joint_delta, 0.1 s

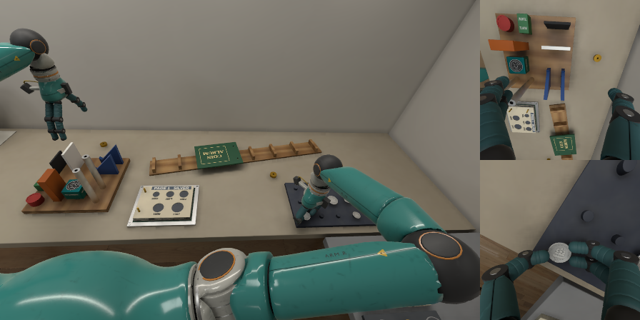R joints 91 126 -78 115 -73 70 -117, 358 -513 22, 1 -1 -100, 61 -80 1, 26, tips 0 -23 129, 12 20 131, -12 20 131. L joints 141 64 -92 63 -68 103 30, 608 261 219, 0 0 -100, 100 0 0, 126, tips 0 83 140, 12 -82 142, -12 -82 142. Torso joints 353. Base. Camera -32 -229 651, 72 -9 -68, -6 -100 6

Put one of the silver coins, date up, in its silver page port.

R500500500500500500500485t500505498i500498499m500498499 L500500500500500500500499t500500500i500500500m500500500 B500500500
